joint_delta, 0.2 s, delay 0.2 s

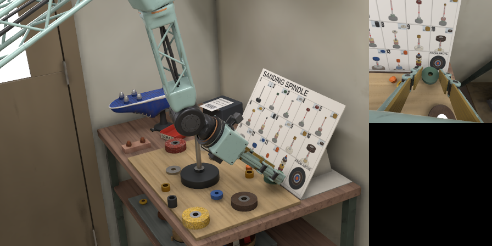R joints -11 61 107 -156 36 -6, 993 113 72, 73 -9 -68, -13 -99 0, 58. Torso joints 230. Camera 225 -1036 858, 36 84 -41, 90 -43 -8

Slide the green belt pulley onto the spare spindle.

R463424548584478457497
